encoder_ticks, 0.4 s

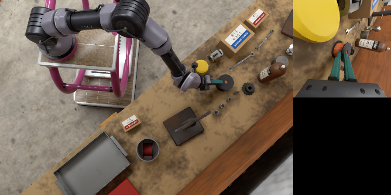R joints -86 56 -16 90 113 40 -52, 340 708 51, -17 78 -60, -13 58 80, 9. Camera 666 369 1238, -18 -1 -98, -8 100 1
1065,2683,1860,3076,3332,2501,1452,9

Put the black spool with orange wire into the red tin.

1066,2671,1862,3082,3317,2492,1467,0
